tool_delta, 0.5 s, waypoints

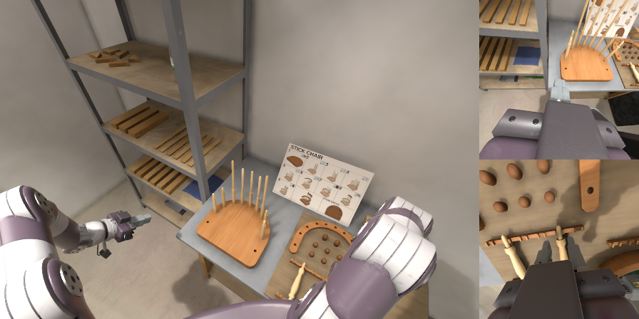R 376 916 274, 4 100 6, 85 0 -52, 34. L -342 700 424, 53 57 63, 75 3 -66, 0. Base. Camera 1774, 0 69 73, 100 0 0

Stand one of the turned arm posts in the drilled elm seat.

R486505514500492502500 L500500500500500500501 B500500500
